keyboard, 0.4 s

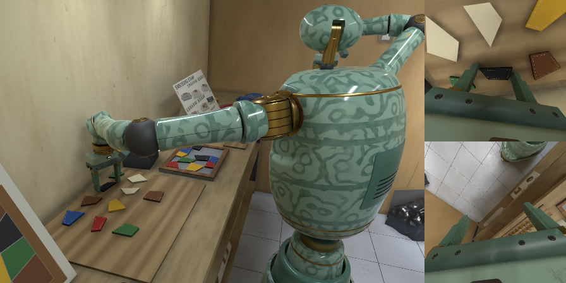R 477 274 1291, 0 100 0, -77 0 -64, 110. L -329 560 894, 0 100 0, -64 0 -77, 68. Base. Camera 585, 2 40 92, 100 -4 0

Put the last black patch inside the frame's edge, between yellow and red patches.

L> x10
